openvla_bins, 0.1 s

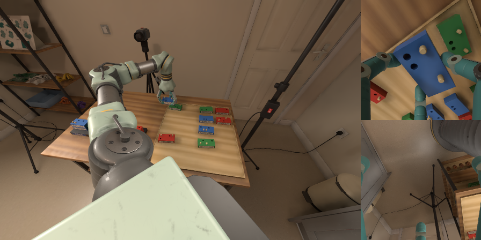R 379 283 114, 0 71 71, -57 -58 58, 142, tips 0 -82 147, 71 41 147, -71 41 147. L -74 -120 759, 0 70 71, 24 -69 68, 59, tips 0 39 147, 31 -19 146, -31 -19 146. Base. Head 55 45. Camera 576, 0 -71 -71

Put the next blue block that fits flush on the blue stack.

128 128 128 128 128 128 255 128 128 128 128 128 128 128 128 128 106 129 120 128 127 127 79 128 128 128 129 129 128 128 128 128 128 128 128 128 128
